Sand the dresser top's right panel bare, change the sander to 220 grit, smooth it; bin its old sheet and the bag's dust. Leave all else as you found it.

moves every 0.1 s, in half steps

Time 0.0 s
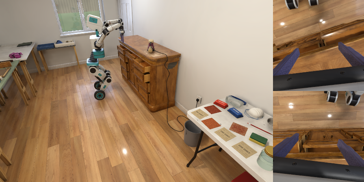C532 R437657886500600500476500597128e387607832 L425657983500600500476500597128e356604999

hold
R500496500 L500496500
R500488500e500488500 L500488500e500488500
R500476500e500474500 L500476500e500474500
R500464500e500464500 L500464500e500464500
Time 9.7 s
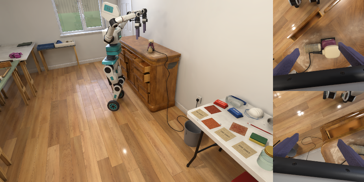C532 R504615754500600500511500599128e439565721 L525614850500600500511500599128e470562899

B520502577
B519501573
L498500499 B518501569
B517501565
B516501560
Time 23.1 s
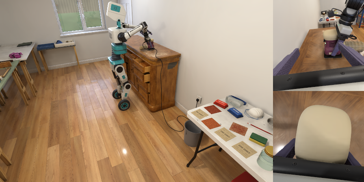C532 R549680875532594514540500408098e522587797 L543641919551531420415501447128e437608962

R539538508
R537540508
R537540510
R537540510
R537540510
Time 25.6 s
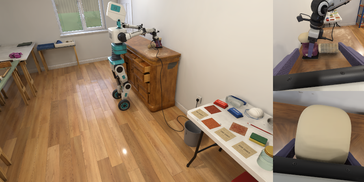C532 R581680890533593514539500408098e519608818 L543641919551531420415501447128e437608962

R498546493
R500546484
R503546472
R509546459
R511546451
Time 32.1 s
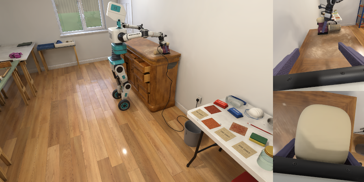C532 R597680809533593514540500408098e523604748 L543641919551531420415501447128e437608962

R458550472
R460550473
R460550473
R458550472
R458550472
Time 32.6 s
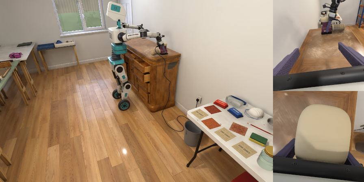C532 R588680805533593515540500408098e519603740 L543641919551531420415501447128e437608962

R460550473
R460550471
R458548470
R458548470
R458548472
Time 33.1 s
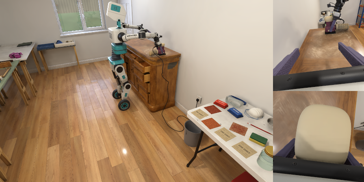C532 R580680801533593515540500408098e514604733 L543641919551531420415501447128e437608962

R458548472
R458546472
R458546472
R458546472
R456546470
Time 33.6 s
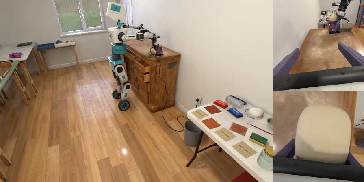C532 R571680797533593515540500408098e508606726 L544642919551531420415501447128e437608962

R455546467
R455544467
R455544466
R455544466
R457544468
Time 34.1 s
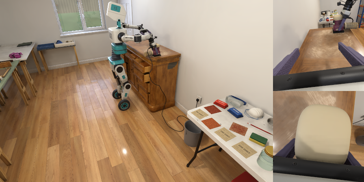C532 R561680791533593514540500408098e501611718 L544642919551531420415501447128e437608962

R463544474
R474542481
R479542484
R481542485
hold
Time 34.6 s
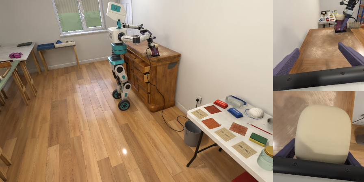C532 R557680789533593514540500408098e497613715 L544642919551531420415501447128e437608962

hold
hold
hold
hold
hold
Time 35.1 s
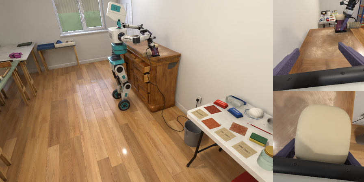C532 R557680789533593515540500408098e497613715 L544642919551531420415501447128e437608962

R491542494
R491542502
R488542513
R483540525
R481540532
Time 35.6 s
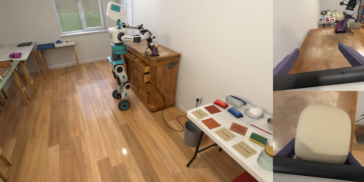C532 R556680793534593514539500408098e499612717 L544641919551531420415501447128e437608962

R481540534
R481540534
R481540534
R479540534
R479540532
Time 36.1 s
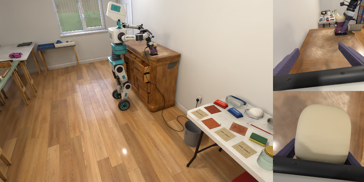C532 R553680803534593514539500408098e506608723 L544641919551531420415501447128e437608962

R478540529
R478538527
R478538527
R478540527
R476538527
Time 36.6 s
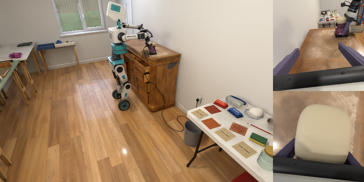C532 R549680812534593514539500408098e511606729 L544641919551531420415501447128e437608962

R476538527
R478538527
R478538527
R478540529
R478538529
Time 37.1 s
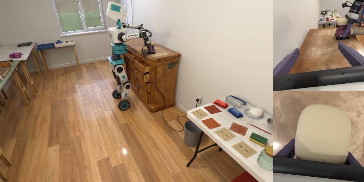C532 R545680821534593514539500408098e516604737 L544641919551531420415501447128e437608962

R478538527
R480538528
R478538527
R478538527
R478538527
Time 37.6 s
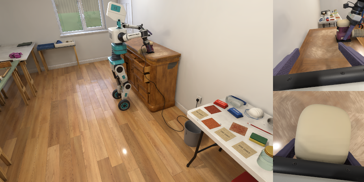C532 R541680829534593514539500408098e521602745 L544641919551531420415501447128e437608962

R480538528
R478538527
R479538525
R478538527
R480536528
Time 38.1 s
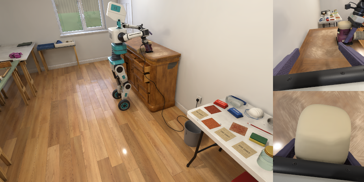C532 R537680838534593514539500408098e525601755 L544641919551531420415501447128e437608962

R480536528
R480538528
R480538528
R480538528
R480536528
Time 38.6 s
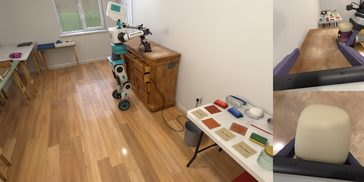C532 R534680846534593514539500408098e527600764 L544641919551531420415501447128e437608962

R480536528
R480536528
R478536529
R475536531
R473536530
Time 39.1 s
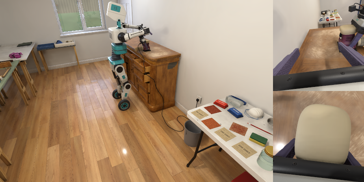C532 R529680855534593514539500408098e528600774 L544641919551531420415501447128e437608962

R473536530
R473536532
R473536532
R474536526
R481536518
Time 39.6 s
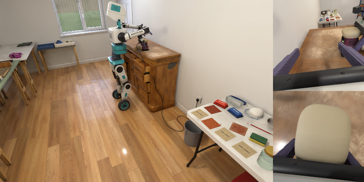C532 R524680863534593515540500408098e528600785 L544641919551531420415501447128e437608962

R487536511
R490536508
R490536506
hold
R494536500
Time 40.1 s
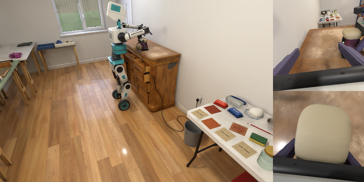C532 R523680865533593515540500408098e528600787 L544641919551531420415501447128e437608962

hold
hold
R496536499
R499536498
R507536498
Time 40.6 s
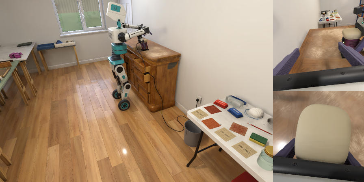C532 R523680865533593515540500408098e528600787 L544641919551531420415501447128e437608962

R518536503
R531536506
R540536506
R544536505
R544538505
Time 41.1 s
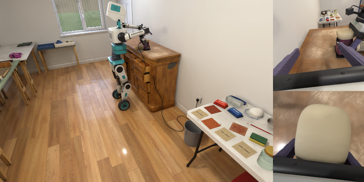C532 R532680868533593515540500408098e528602787 L543641919551531420415501447128e437608962

R544538505
R540538506
R537540508
R537540510
R537540510
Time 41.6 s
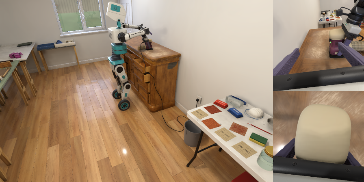C532 R541680871533593515540500408098e529604788 L543641919551531420415501447128e437608962

R537540510
R535542509
R535542509
R537542510
R539542510
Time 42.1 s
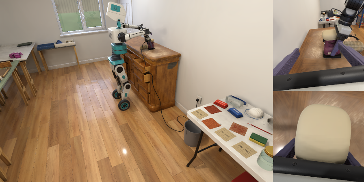C532 R550680875533593515540500408098e529605791 L543641919551531420415501447128e437608962

R537542510
R535542509
R535542509
R537542510
R535544509
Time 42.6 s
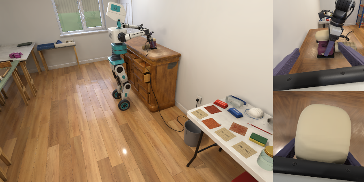C532 R559680879533593515539500408098e528607796 L543641919551531420415501447128e437608962

R535544507
R535544509
R535544509
R535544509
R536546512
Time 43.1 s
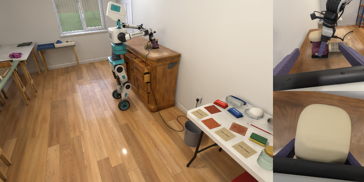C532 R568680883533593515539500408098e527610801 L543641919551531420415501447128e437608962

R538546514
R537546516
R537546518
R537546518
R531548514
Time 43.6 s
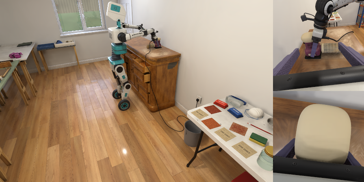C532 R578680889533593515539500408098e524613811 L543641919551531420415501447128e437608962

R523548508
R514548504
R510548501
R508546500
hold
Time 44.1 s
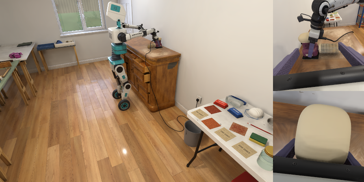C532 R580680890533593515539500408098e521614816 L543641919551531420415501447128e437608962

hold
R503546497
R502548494
R501546490
R503548480
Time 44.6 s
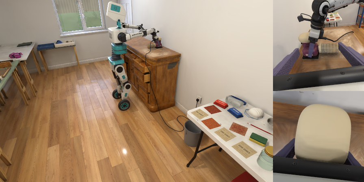C532 R580680890533593515539500408098e521614816 L543641919551531420415501447128e437608962

R508548469
R512546456
R513546450
R514546448
R514548448
